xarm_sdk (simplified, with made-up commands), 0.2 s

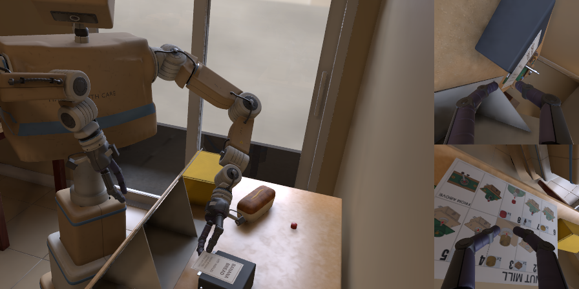R 306 -25 1071, 22 34 -91, -84 54 0, 22, tips 0 -19 146, 0 19 147. L 478 128 941, 54 -71 -44, 64 1 76, 30, tips 0 24 146, 0 -23 147. Base. Camera 1098 -392 1628, -69 59 -42, 61 79 8
right.set_servo_cartesian([306.2, -25.5, 1071.4, 180.0, 23.9, -122.8])
right.set_gripper_position(148)
right.move_thumb(0.0, -19.5, 146.0)
right.move_index(0.0, 19.1, 146.7)
left.set_servo_cartesian([478.3, 127.6, 940.7, 120.1, 27.8, 52.3])
left.set_gripper_position(201)
left.move_thumb(0.0, 23.6, 146.2)
left.move_index(0.0, -22.8, 146.7)
base.move(0.0, 0.0, 0.0)

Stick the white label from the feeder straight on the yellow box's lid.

right.set_servo_cartesian([306.2, -25.4, 1071.4, 179.9, 23.9, -122.8])
right.set_gripper_position(150)
right.move_thumb(0.0, -19.9, 145.7)
right.move_index(0.0, 19.4, 146.8)
left.set_servo_cartesian([482.7, 121.4, 939.1, 120.2, 27.7, 52.5])
left.move_thumb(0.0, 23.7, 146.5)
left.move_index(0.0, -23.4, 146.6)
base.move(0.2, -0.1, 0.0)
